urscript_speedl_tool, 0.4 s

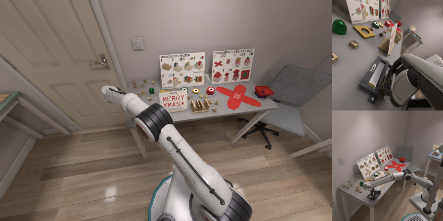R -187 694 511, 1 100 -2, 99 0 13, 6, tips 25 47 155, 26 85 157, 9 64 89, -14 60 80, -32 60 73. Base. Camera 721, 0 77 64, 100 0 0

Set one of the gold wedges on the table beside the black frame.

speedl(in_tool([0.001, 0.015, -0.036, 0.00, 0.00, 0.01]), a=5)
rq_move(237)
set_thumb([0.000, -0.003, 0.000])
set_index([-0.003, 0.006, 0.000])
set_middle([0.000, -0.002, 0.020])
set_ring([0.000, -0.009, 0.019])
set_little([0.000, -0.007, 0.016])
set_base([0.000, 0.000, 0.000])
